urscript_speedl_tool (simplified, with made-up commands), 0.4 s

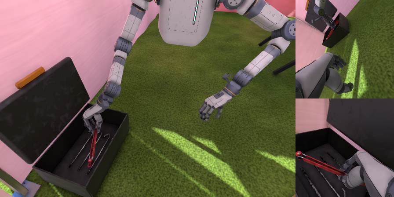R -248 642 486, 3 95 -31, -100 0 -7, 5, tips 16 29 124, 23 48 125, 5 49 123, -12 57 120, -28 56 108. L 310 603 544, 2 97 -26, 100 1 9, 57, tips 15 -10 124, 21 -83 125, 4 -83 126, -12 -83 122, -28 -85 109. Camera 760, 1 67 74, 100 -1 0

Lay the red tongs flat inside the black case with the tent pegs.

right: speedl(in_tool([-0.061, 0.002, 0.125, 0.00, -0.01, 0.00]), a=5)
right: rq_move(255)
right: set_thumb([0.004, -0.001, 0.001])
right: set_index([0.003, 0.001, 0.001])
right: set_middle([0.001, 0.000, -0.002])
right: set_ring([0.000, 0.000, 0.000])
right: set_little([0.000, 0.000, 0.000])
left: speedl(in_tool([0.000, 0.000, 0.000, 0.00, 0.00, 0.00]), a=5)
left: rq_move(103)
left: set_thumb([0.000, 0.000, 0.000])
left: set_index([0.000, 0.000, 0.000])
left: set_middle([0.000, 0.000, 0.000])
left: set_ring([0.000, 0.000, 0.000])
left: set_little([0.000, 0.000, 0.000])
